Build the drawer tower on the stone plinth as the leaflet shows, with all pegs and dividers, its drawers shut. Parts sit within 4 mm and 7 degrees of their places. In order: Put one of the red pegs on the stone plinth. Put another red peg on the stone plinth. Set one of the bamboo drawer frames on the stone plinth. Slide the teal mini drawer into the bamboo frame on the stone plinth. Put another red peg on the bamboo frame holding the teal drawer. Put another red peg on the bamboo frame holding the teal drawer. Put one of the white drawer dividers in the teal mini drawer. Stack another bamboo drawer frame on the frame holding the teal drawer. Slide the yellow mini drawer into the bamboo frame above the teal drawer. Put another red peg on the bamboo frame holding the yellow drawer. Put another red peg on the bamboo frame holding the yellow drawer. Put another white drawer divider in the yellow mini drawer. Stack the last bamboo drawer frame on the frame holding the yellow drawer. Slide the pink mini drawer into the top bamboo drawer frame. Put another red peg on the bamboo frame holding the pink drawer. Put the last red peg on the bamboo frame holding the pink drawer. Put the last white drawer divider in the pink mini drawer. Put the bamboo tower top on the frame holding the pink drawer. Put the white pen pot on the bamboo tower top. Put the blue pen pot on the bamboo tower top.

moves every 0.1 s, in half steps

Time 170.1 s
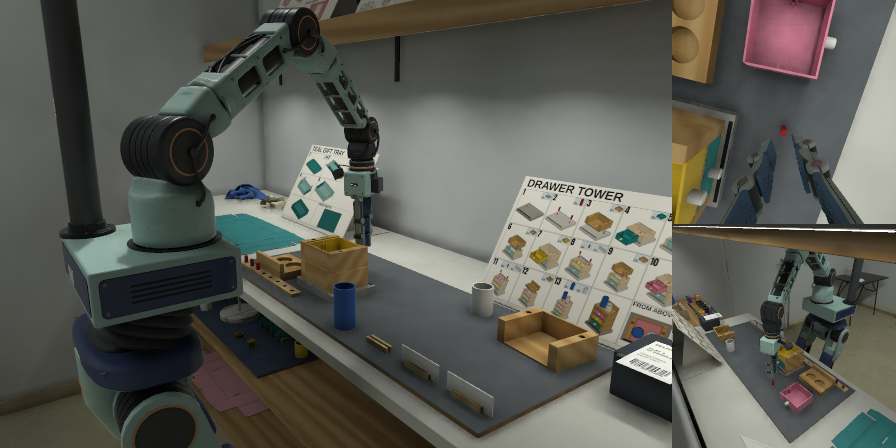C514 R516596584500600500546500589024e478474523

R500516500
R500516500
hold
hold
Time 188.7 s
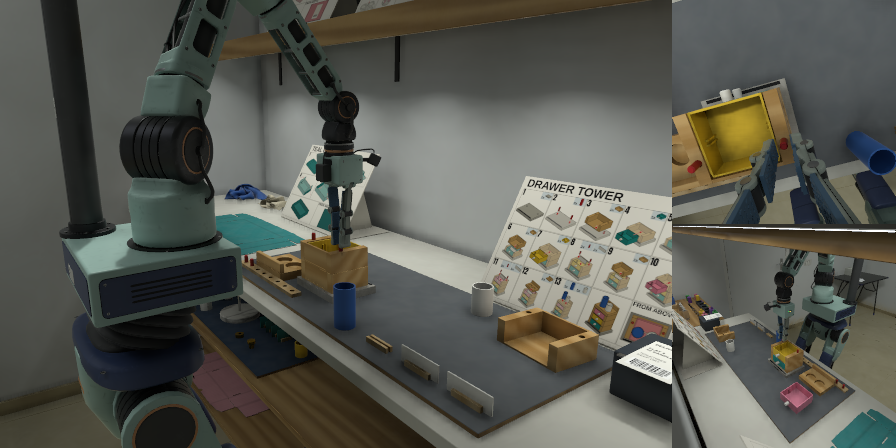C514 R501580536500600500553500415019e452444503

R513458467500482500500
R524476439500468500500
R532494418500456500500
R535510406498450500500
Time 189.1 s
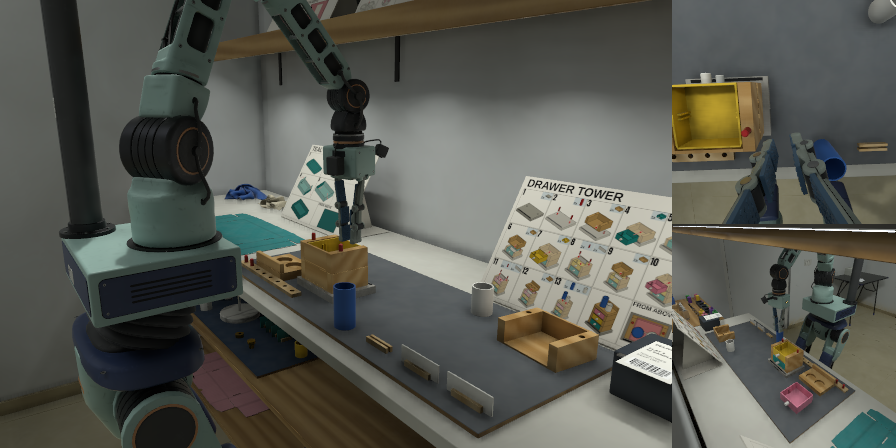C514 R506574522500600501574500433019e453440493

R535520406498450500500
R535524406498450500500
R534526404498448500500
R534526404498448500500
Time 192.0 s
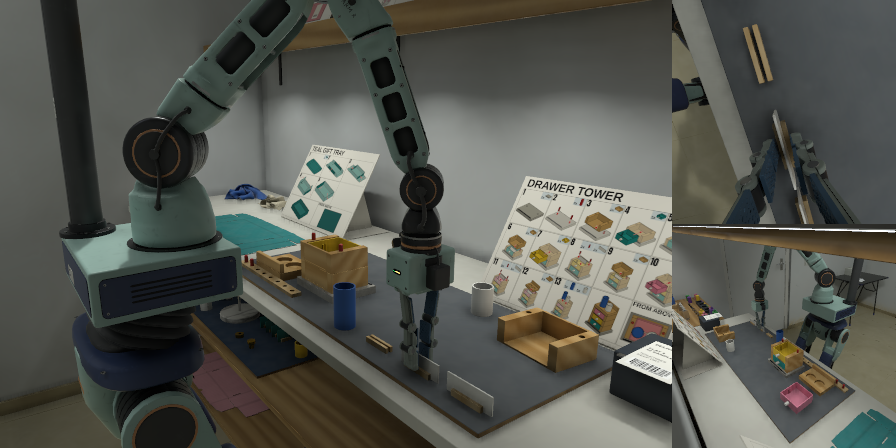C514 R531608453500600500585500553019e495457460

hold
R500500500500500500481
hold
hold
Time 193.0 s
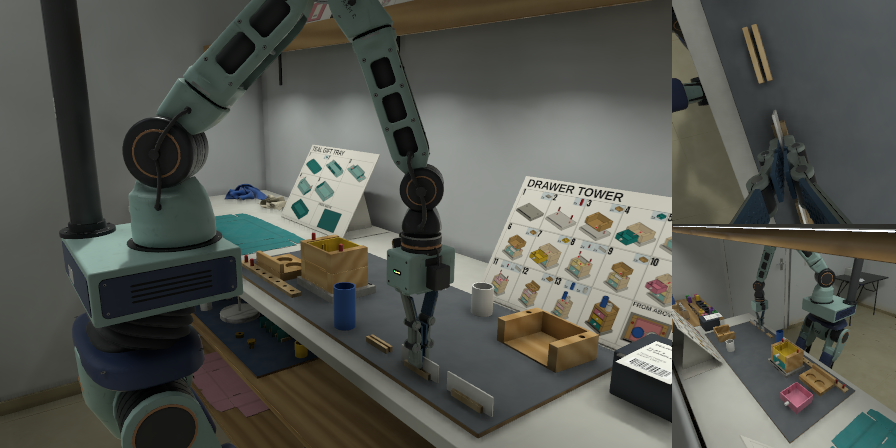C514 R531608453500600500585500553002e495457460

R498464502
R493454515
R488452535
R480450562
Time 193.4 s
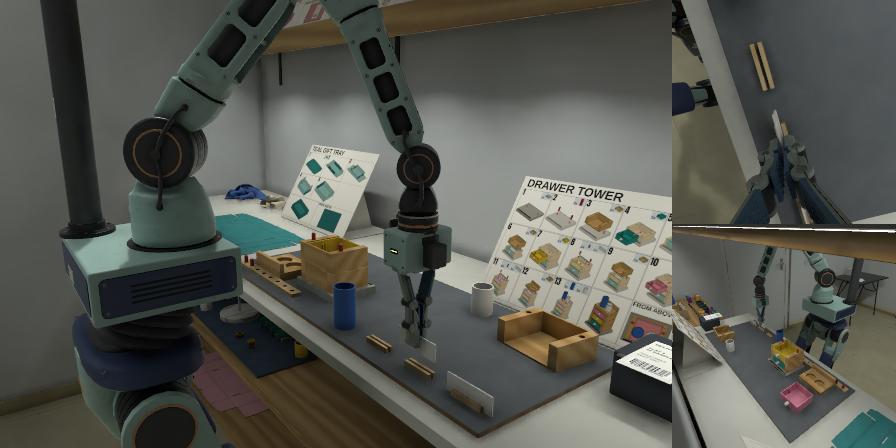C514 R530598457500600500585500553002e488451462

R472452581e449466551
R469456592e447470554
R470460596
R468464596
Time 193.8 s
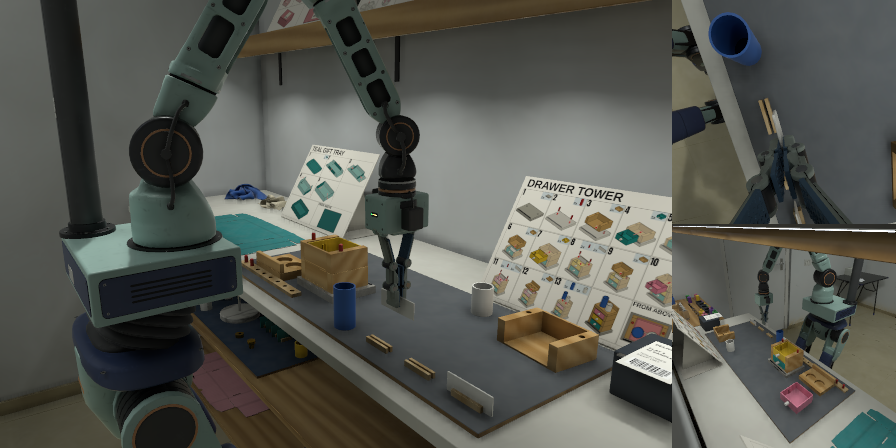C514 R523588476501600499585500553002e476444473

R468464596
R468464596
R468464598
R468464598
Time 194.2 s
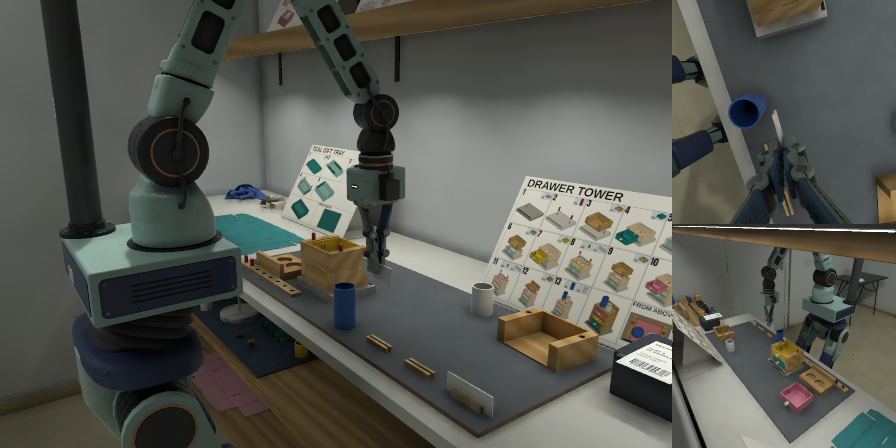C514 R516580497500600499585500553002e466440480

R470466596
R470464598
R468464596
R468464596
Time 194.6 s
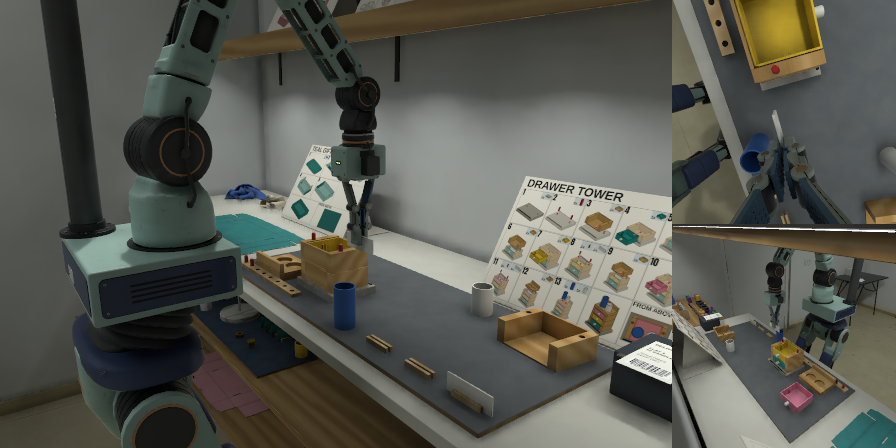C514 R510573516500600499585500553002e459439484

R468466596502500500500
R468472598
R468480598
R469496592e496514543
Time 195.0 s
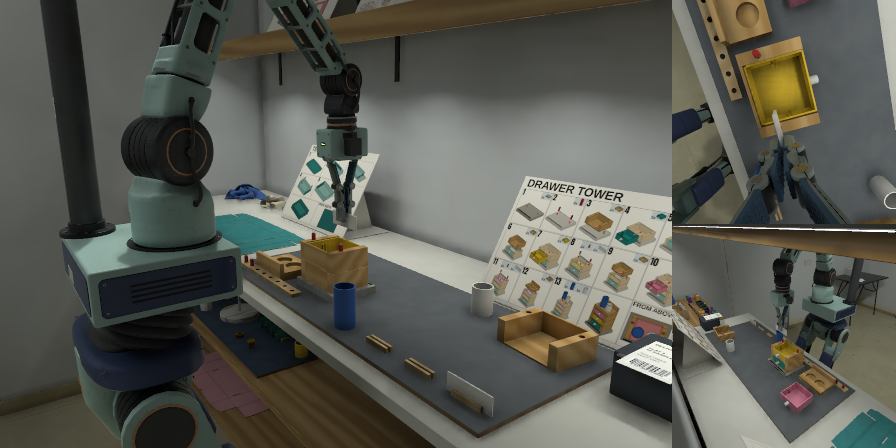C514 R501566540500600499585500553002e456440490

R474514579
R483536554
R493548525
R497538508
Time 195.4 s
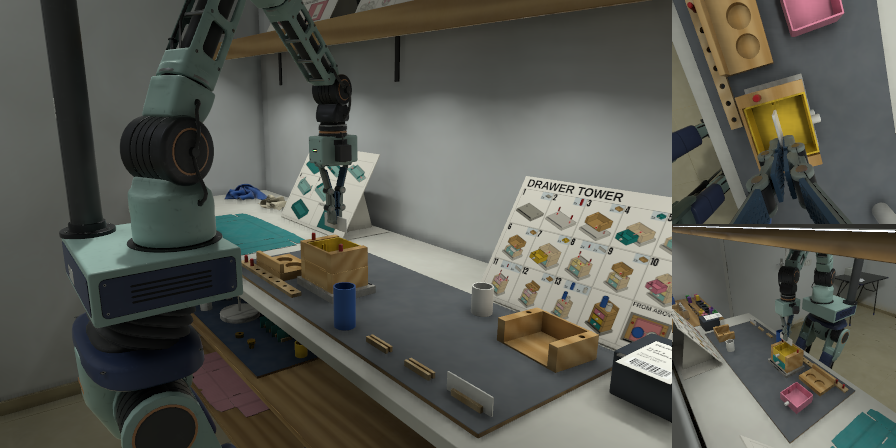C514 R497573552500600499585501553002e458444499

R498520502
hold
R502502498
hold
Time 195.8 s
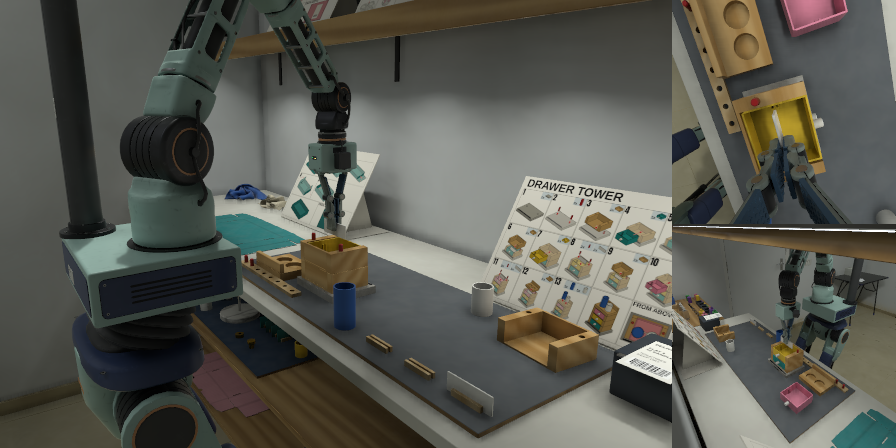C514 R497575552500600500585500553002e459445500

hold
R498514500
R496530500
R498530500502498502500
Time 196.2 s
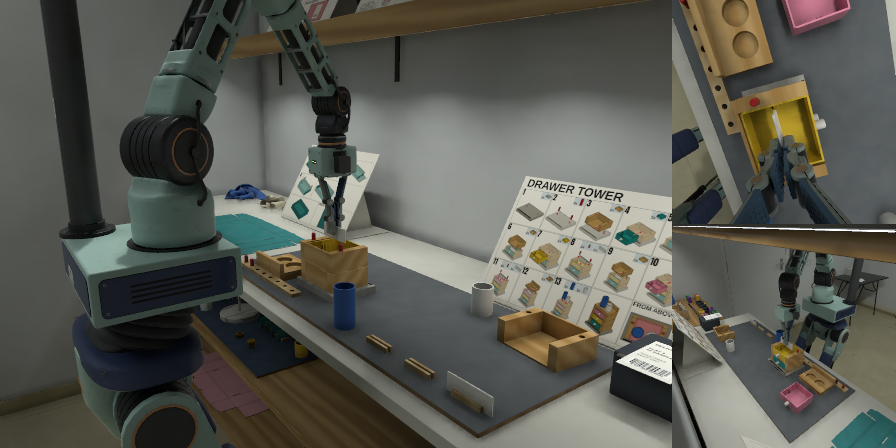C514 R497579552500600500585500553002e460446502

R500522500
R500518500
R498520500
R500522500500500502500
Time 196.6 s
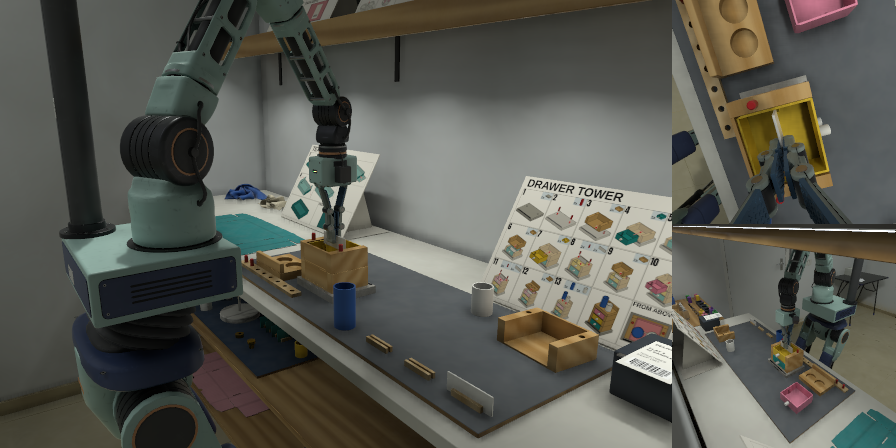C514 R497583552499600501584500554002e462448504

R500526500
R500528500
R500526500
R500516500
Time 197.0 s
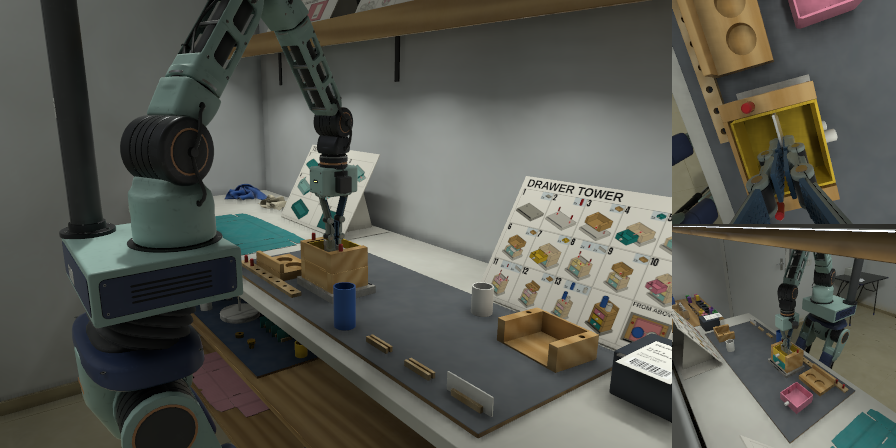C514 R497589552498600501584501554002e465451506

hold
hold
R500500500500500500511
hold
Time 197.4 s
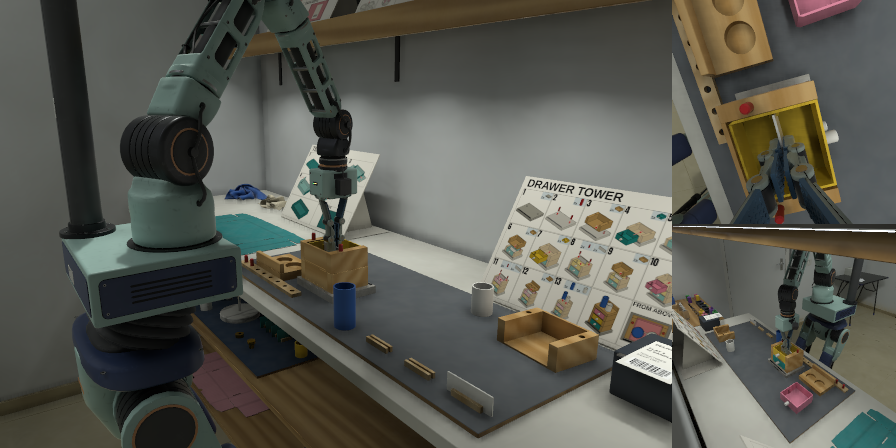C514 R497590552499600500584501554002e465451507

hold
hold
hold
hold
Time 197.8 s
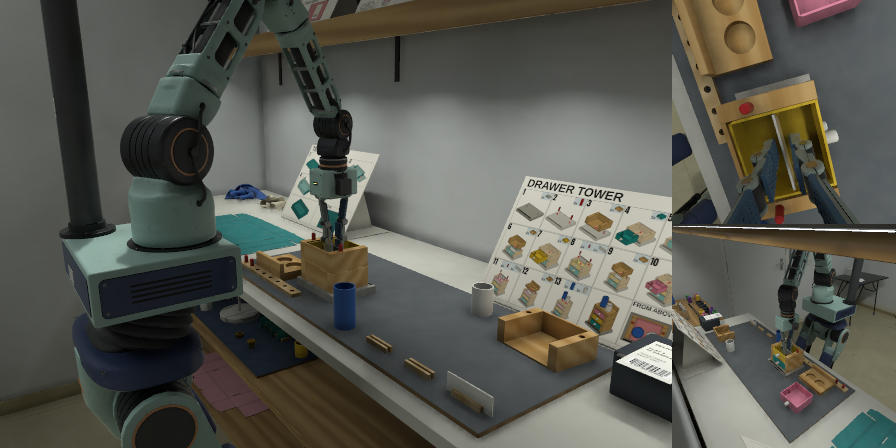C514 R497590552499600501584501554017e465451507

hold
hold
hold
R500482500
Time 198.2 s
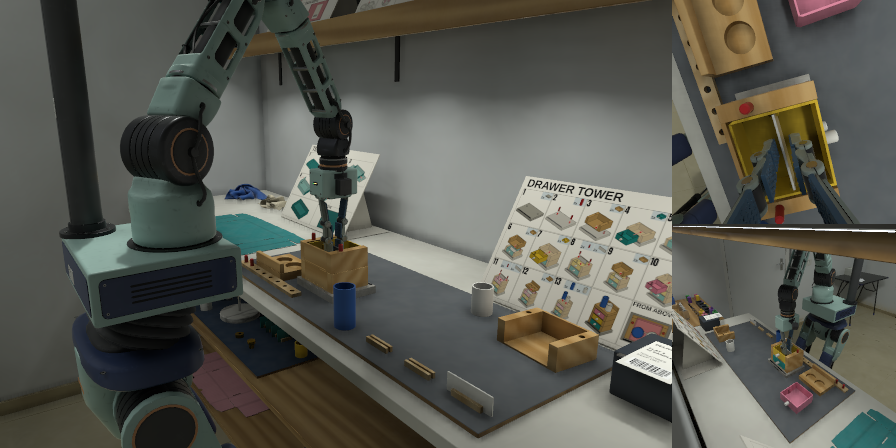C514 R497589552499600500584501554017e465451507

R502462500500502500509
R509444491500510500500
R524438481500522500500
R545450467500542500500
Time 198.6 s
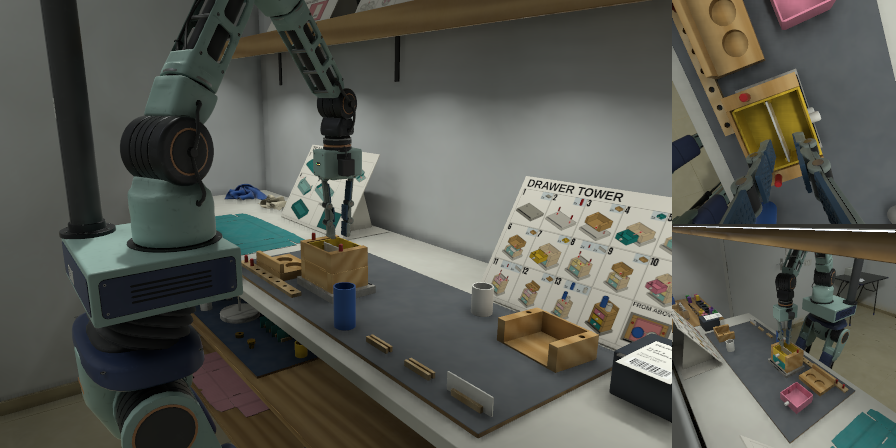C514 R501577549499600501590500543026e461446501

R564472453498558500500
R575492446498566500500
R579504444500570500500e521510504
R579510444500570500500
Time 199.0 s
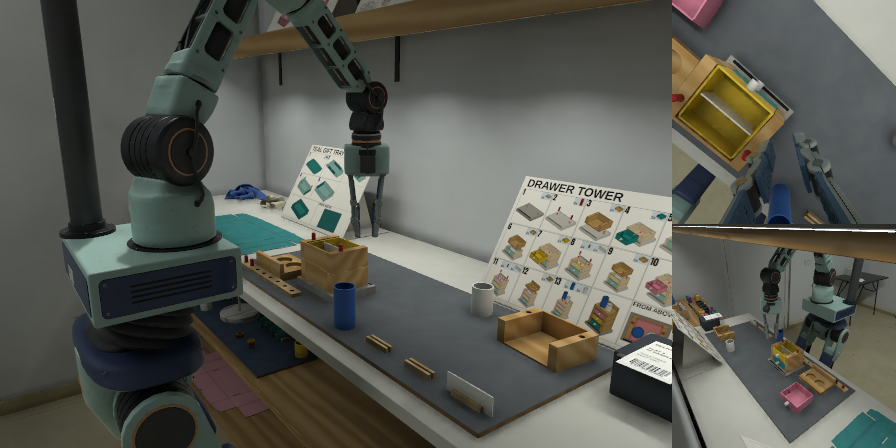C514 R517576537499600501600501494026e464446498

R577512444498570500500
R579512444498572500500
R577514446500570498500
R577514444500570498500
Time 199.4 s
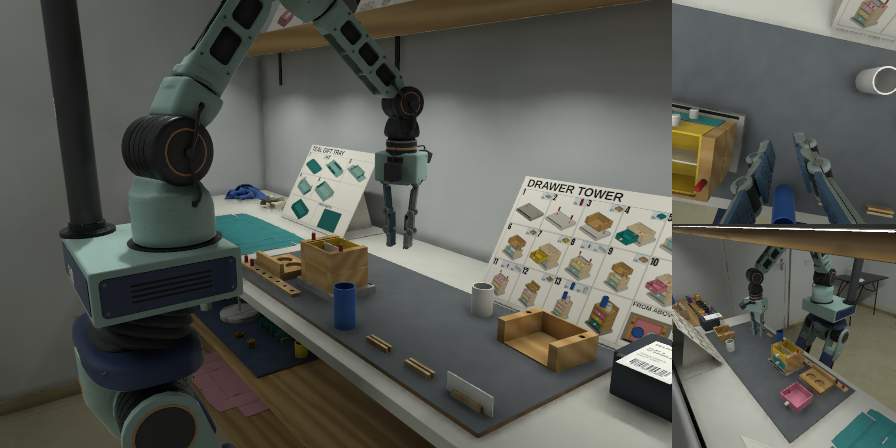C514 R534579526499600500582501443026e472450500

R577512444500570498500
R577512444500570498500
R577512444500570498500
R577512444500568498500
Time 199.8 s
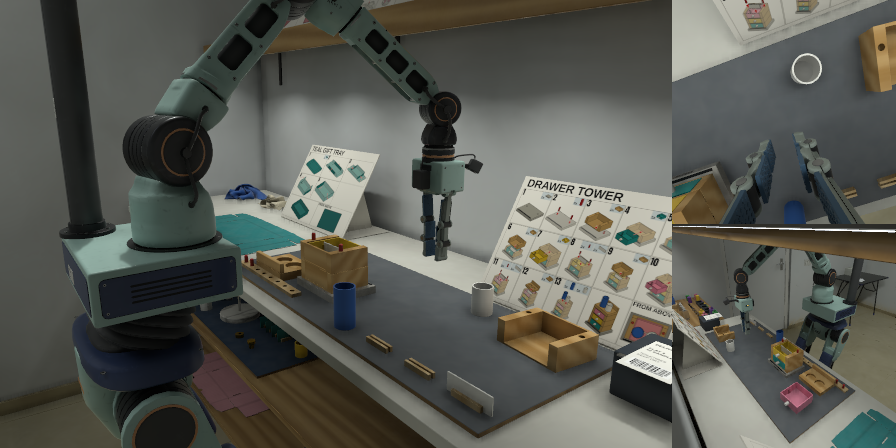C514 R551581513500600500541501409026e481457501

R579512444500570498500
R579512446500570500500e547548509
R577512446500570500500
R577514446500570498500
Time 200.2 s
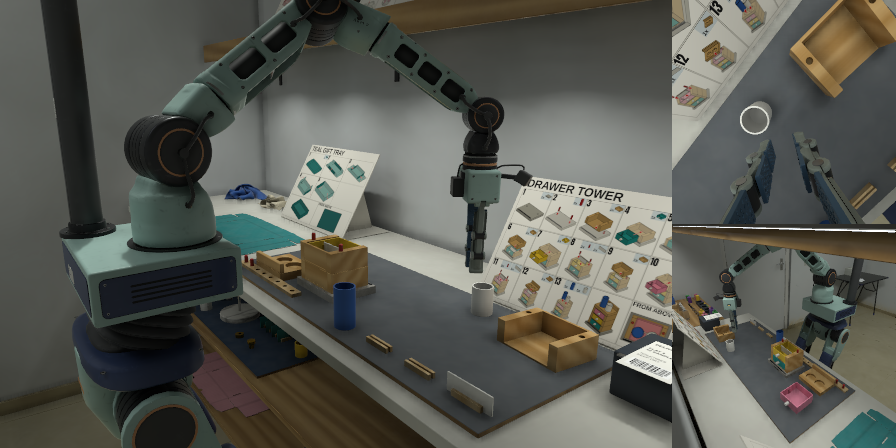C514 R568584501499600500488500401026e492467502

R576514442500570498500
R575512444500568498500
R579512444500570498500
R577514446500570498500
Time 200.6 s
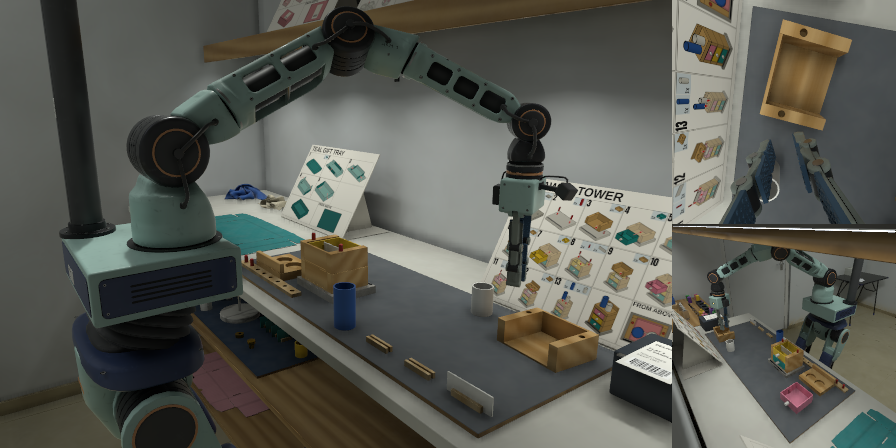C514 R586587489499600500439499421026e504480499

R575518446500568498500
R568522453500560498500
R556524460500552498500
R536528474500532496500
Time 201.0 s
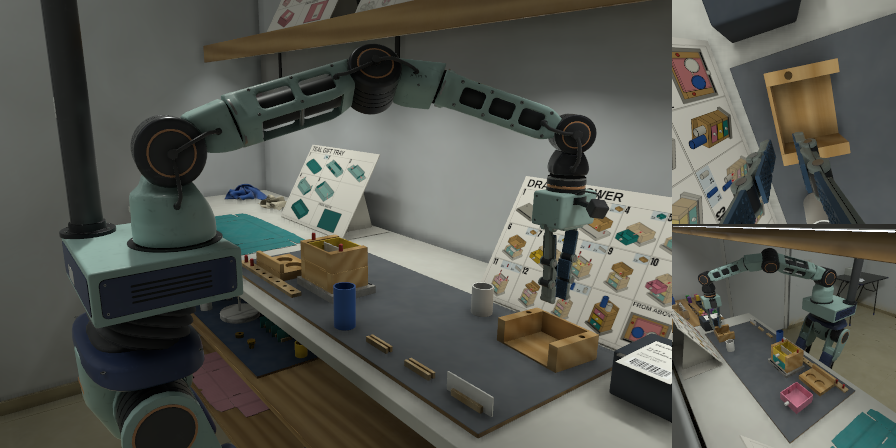C514 R599592479499600500412499453026e515497490

R515526490500512496500
R504516500502502498500
hold
hold
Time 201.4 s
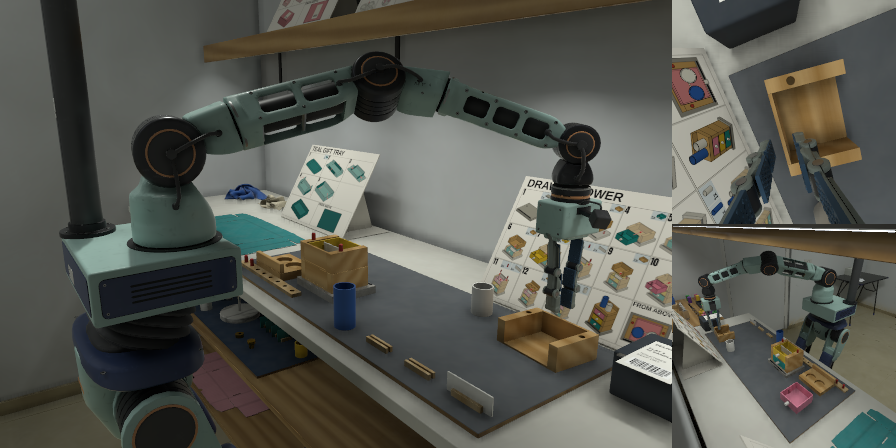C514 R600595479500600501411500455026e516500488

hold
hold
hold
R500514500
R502530502498502500500
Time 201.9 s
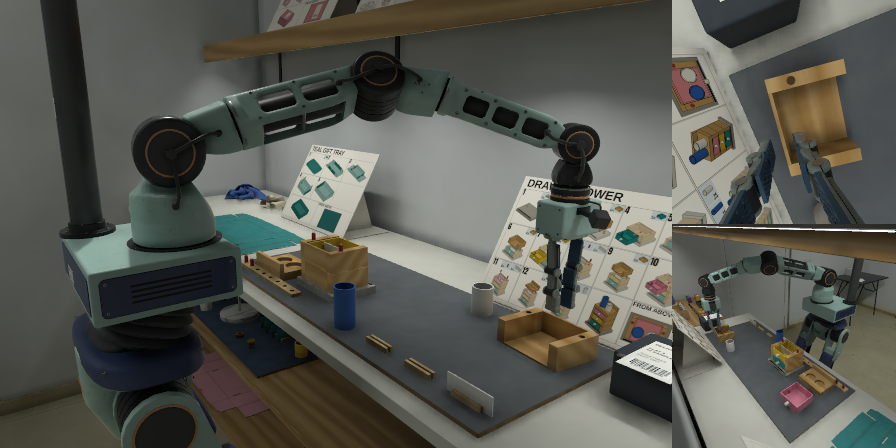C514 R600596479500600501411500455026e516500488

R504548502
R502554500
R500548498
R500532500
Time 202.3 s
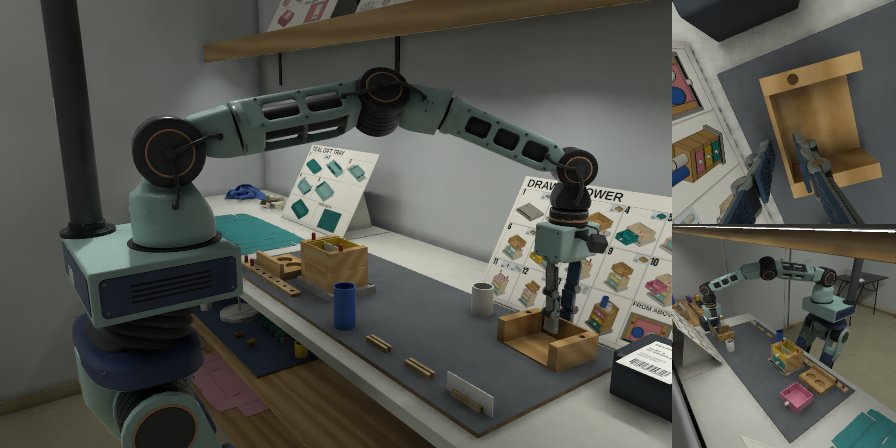C514 R600606479499600499410499456026e518507488

R500516502
hold
hold
hold
R500500500502500500474
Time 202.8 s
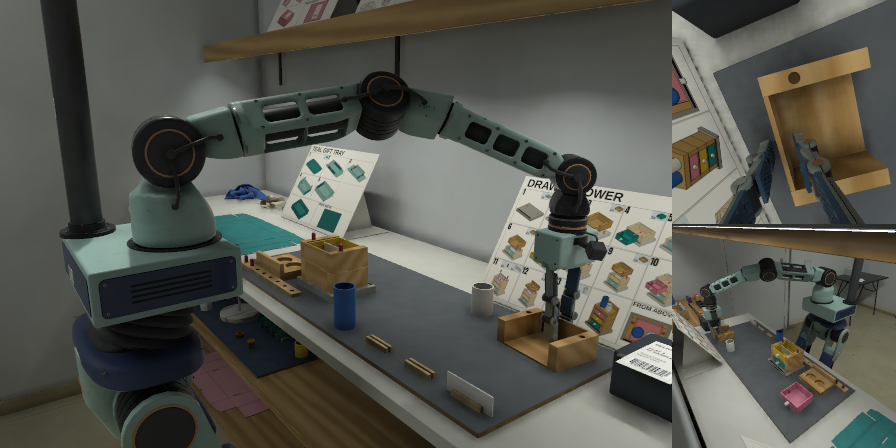C514 R600608479500600500410500456026e518508488

hold
R500500500500500500500
hold
R500500500
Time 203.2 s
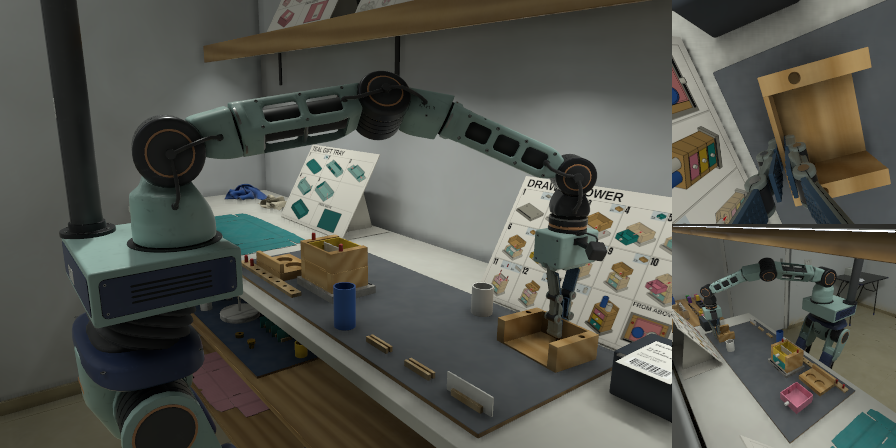C514 R600608479500600500410500456004e518508488

hold
hold
hold
R500480500
R498456500500498500500
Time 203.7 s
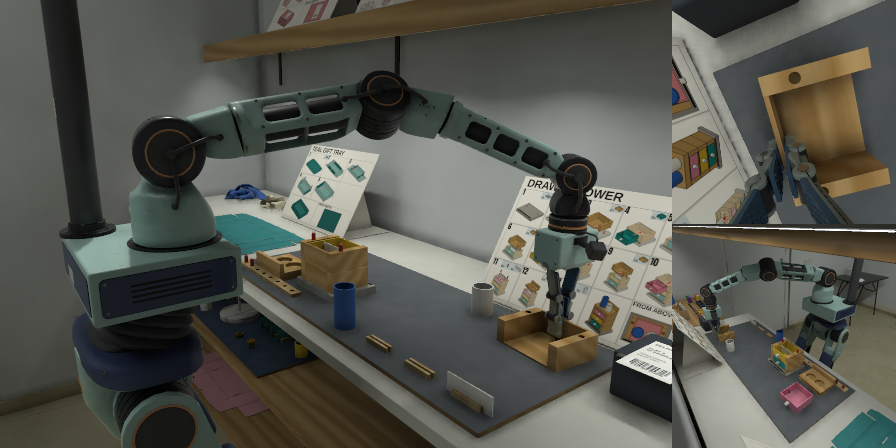C514 R600607479500600500410500456004e518507488

R490424505500492500500e484452518
R479406510498484500500e474432525
R462406524498470500500e463416530
R443418532498456502500
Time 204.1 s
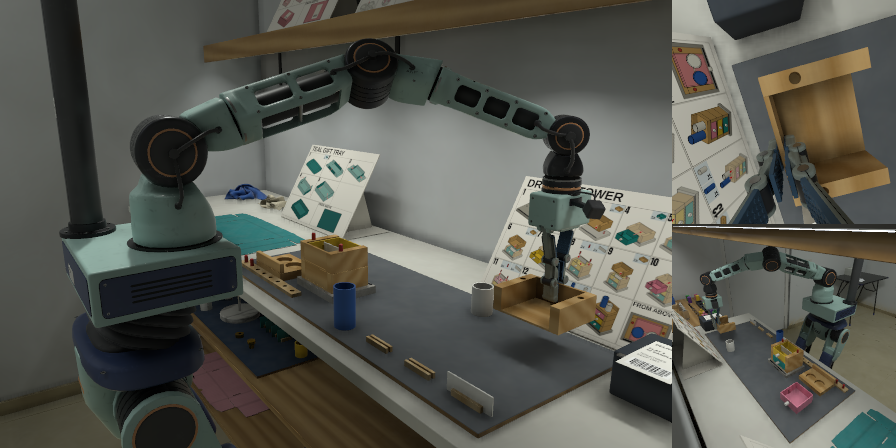C514 R596589482501600500417501444004e512492493

R430440541498444502500
R420460546498436504500
R417474549498432504500
R415480549500430504500
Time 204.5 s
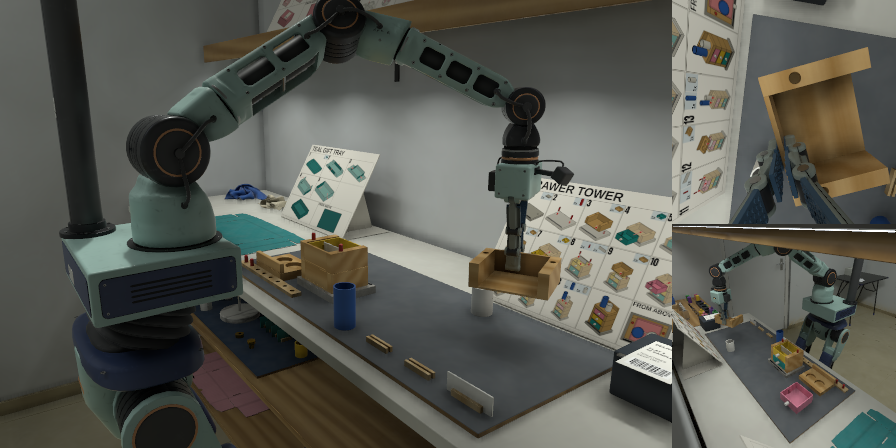C514 R579579491501600500451500413004e499473499

R413484551500428502500
R413484551498428502500
R415484551498430502500
R415484551498430502500e442452502
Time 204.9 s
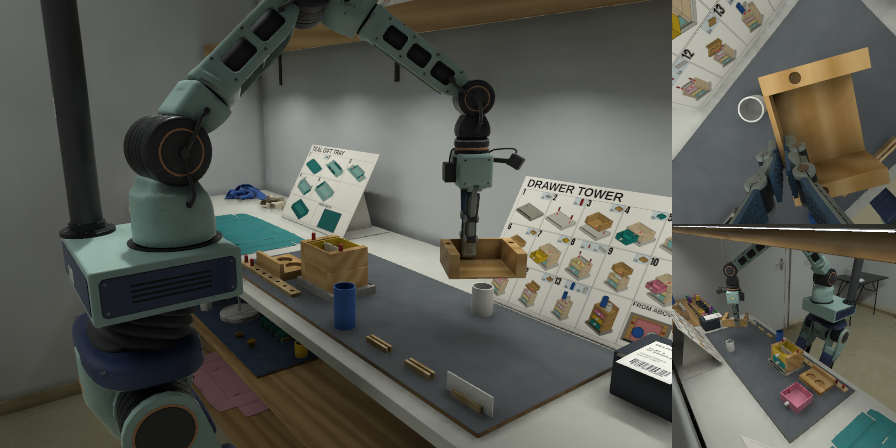C514 R560576502501600500504500400004e485459500

R415484549498430502500e441458498
R415484551498430502500e445460492
R415484551500430502500e446462485
R415484551500430502500
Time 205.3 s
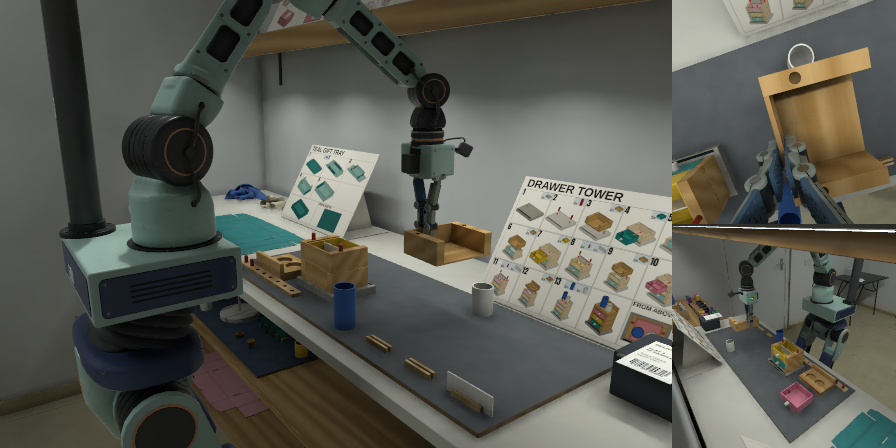C514 R541572513501600500555500416004e472449498

R415484549498430502500
R415484549498430502500
R415484551500432502500
R417484551500432500500
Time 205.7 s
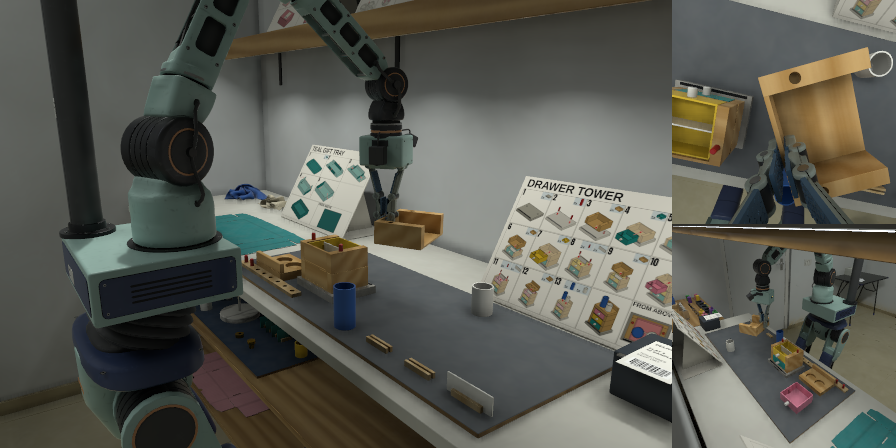C514 R522569524500600500590500457004e461443493

R417484549500432500500
R413484551500430502500
R415486551500430502500
R417488551500432500500
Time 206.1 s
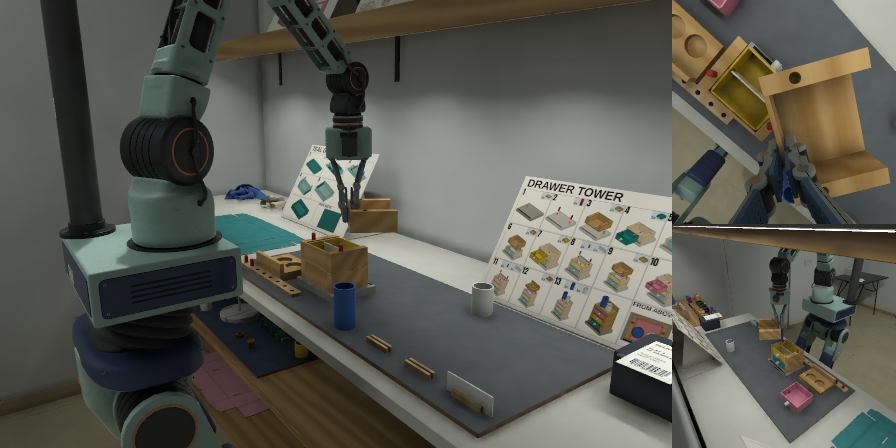C514 R503566535500600500600500509004e453439489

R419490549500436500500
R424496544500440502500
R449510529500456502500
R474520517500476500500
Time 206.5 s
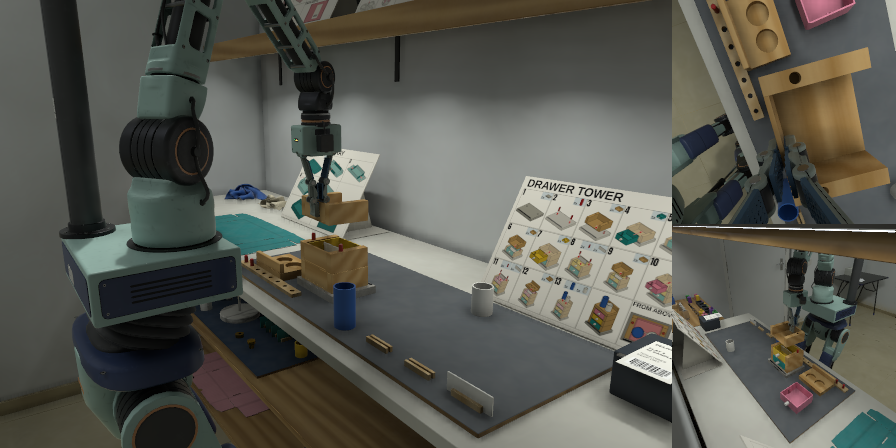C514 R488565544500600500587500550004e449438489

R489522507
R496516502
hold
R502500500
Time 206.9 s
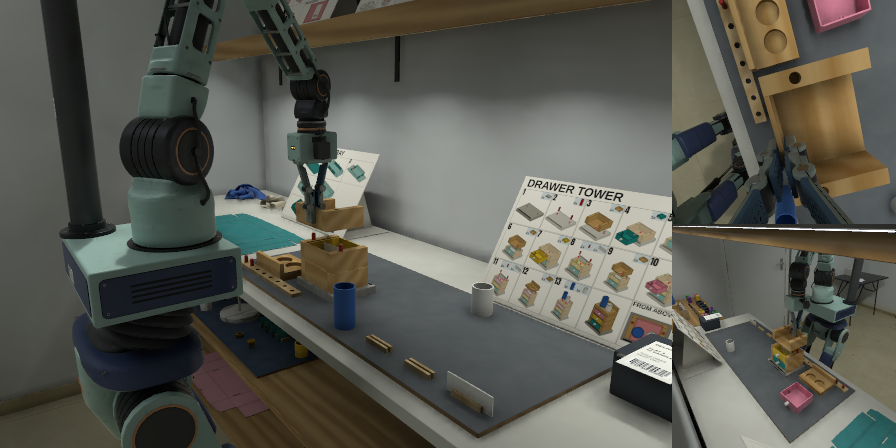C514 R486569545500600500585500553004e450439491

hold
hold
R505510493
R509520489
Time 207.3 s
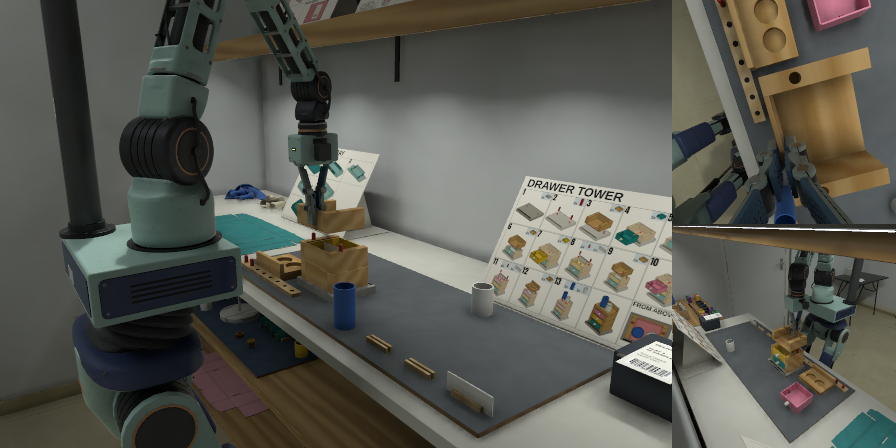C514 R487570544500600500585500553004e450439492

R509522487
R507518487502498500500
R505514491
R504514498
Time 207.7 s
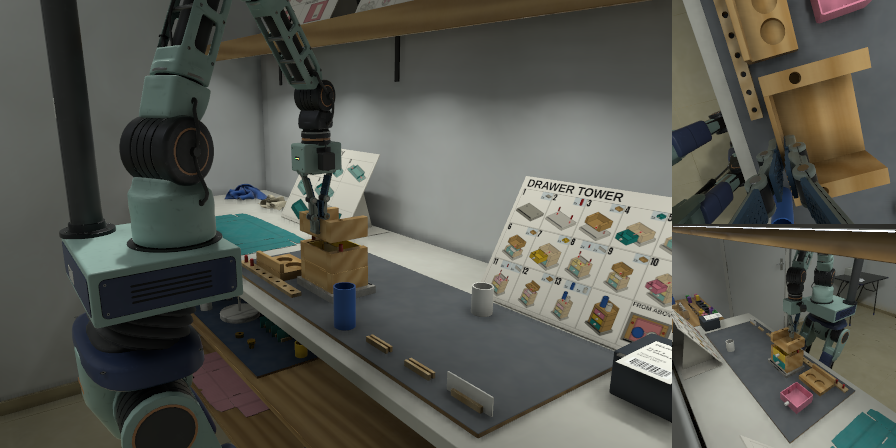C514 R488574542500600501584500554004e452440493

R500516500
R500516500
R502514500
R502514498
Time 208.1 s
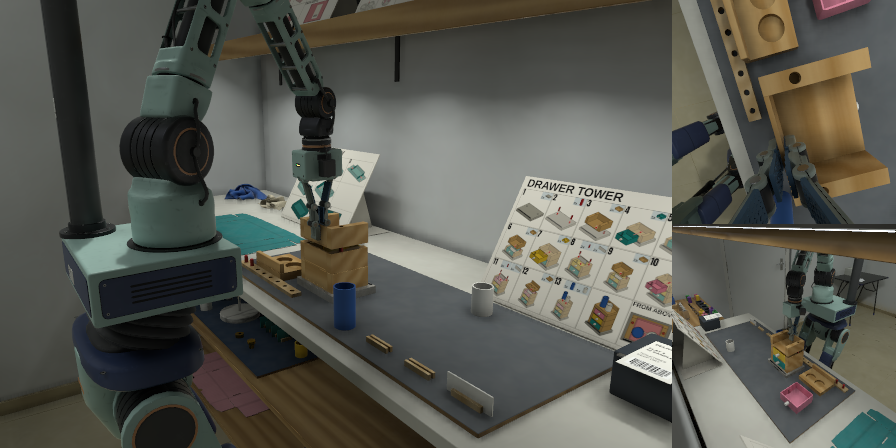C514 R489578542500600500584500554004e454441495

R500514498
R500512500
hold
R502502500
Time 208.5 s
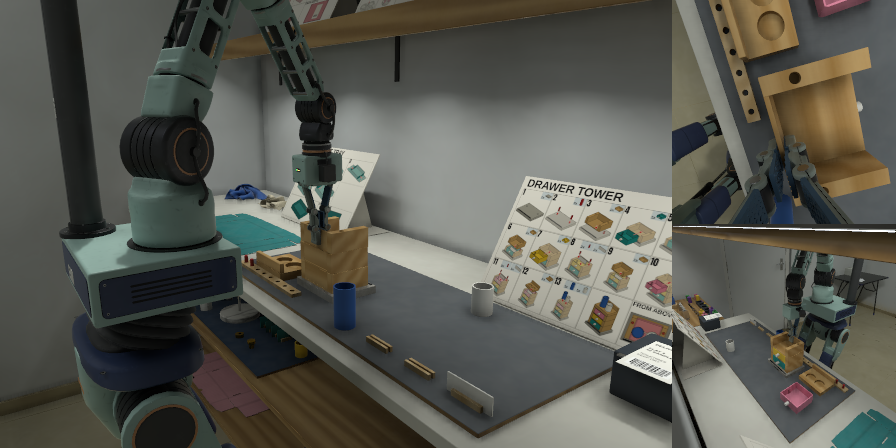C514 R489580542500600501584500554004e455442496

hold
R500500500
hold
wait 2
R502500498
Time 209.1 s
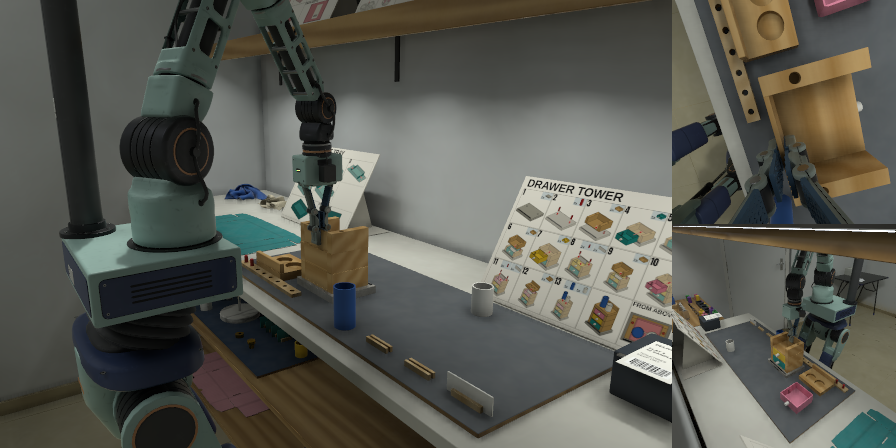C514 R489580542500600501584500554004e455442496

R502500496
hold
hold
hold
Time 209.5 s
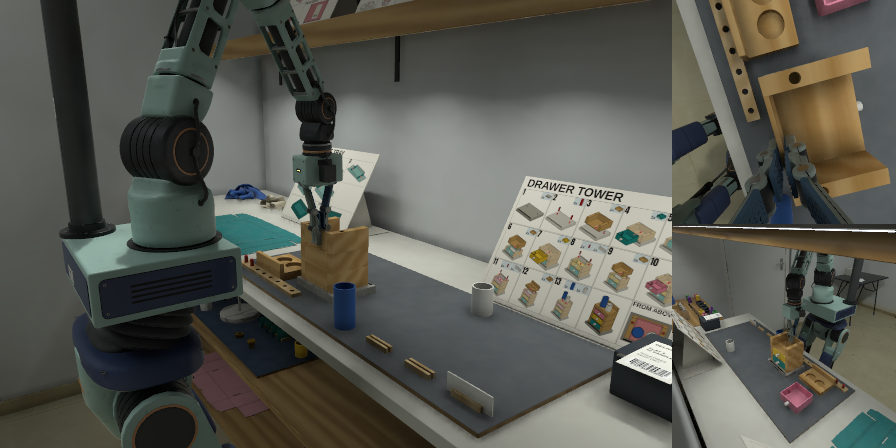C514 R489580541500600501584500554004e455442496

hold
R502500498498502500513
hold
R500500500500500500500
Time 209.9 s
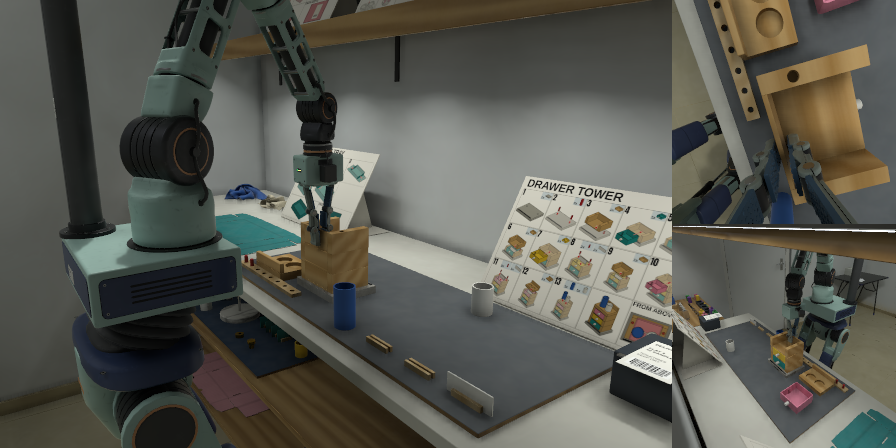C514 R489580541500600500585500553018e455442496

hold
hold
hold
R500482500
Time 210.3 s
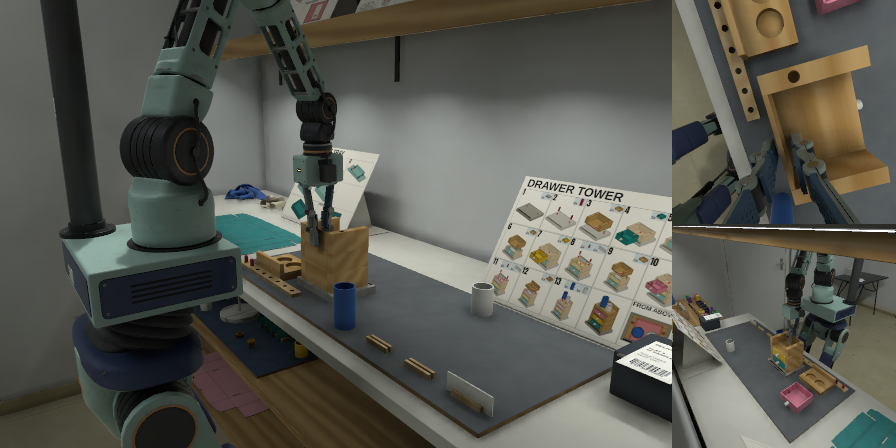C514 R489580541500600500584500554019e455442496

R500464500500500500503
R500446502
R501440508
R507448531
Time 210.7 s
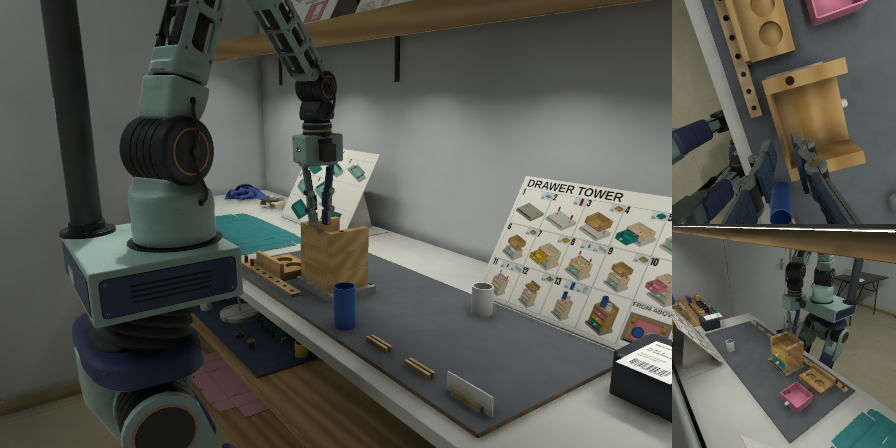C514 R489570542500600501584500554022e451439490

R514464557498498500500e498508524
R519482583
R520494596500498500500
R522502598500496500500
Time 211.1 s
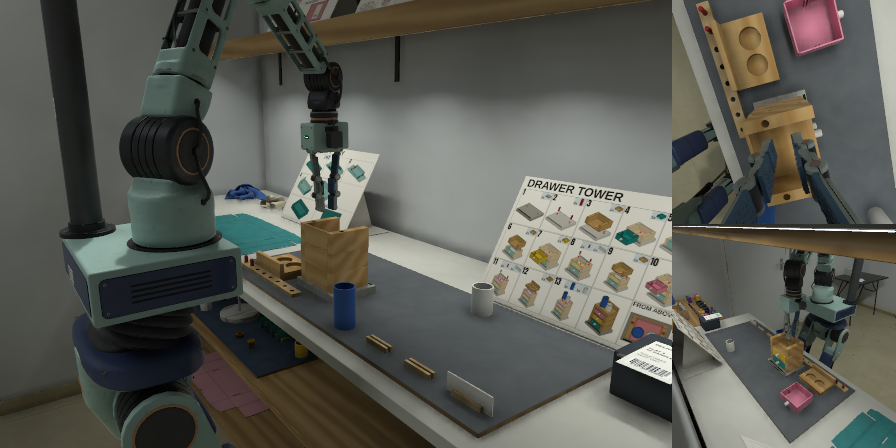C514 R493564561500600500583500555022e453443499

R522506598
R522512598502498500500
R522512600
R522514598502498498500
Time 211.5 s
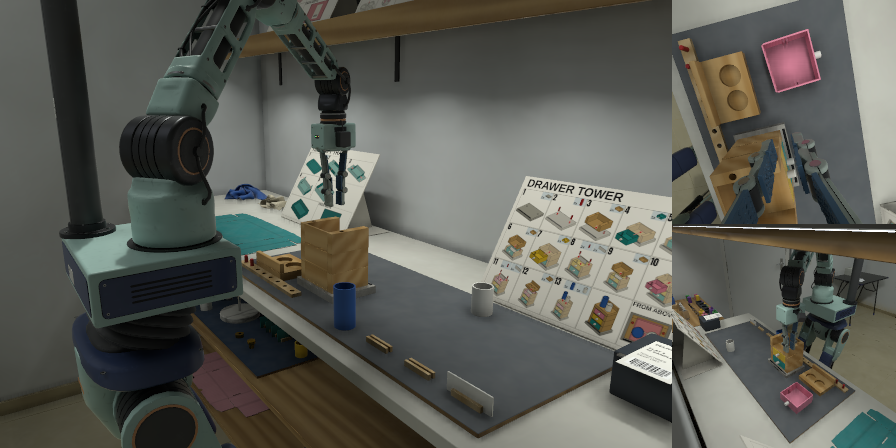C514 R498566580499600499583501556022e459453514

R522518596502496498500
R522530592502496500500
R521544586
R518562577502498500500
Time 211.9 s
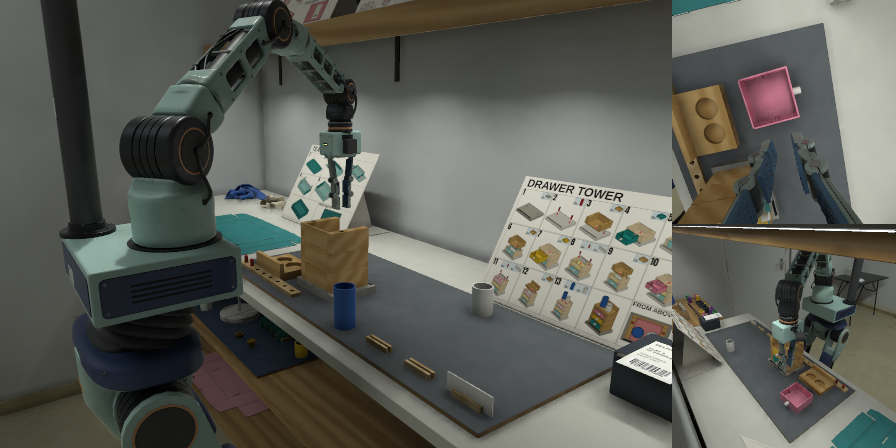C514 R503575602499600499581501558022e465470528

R513576563
R510584541
R507586525
R503566512
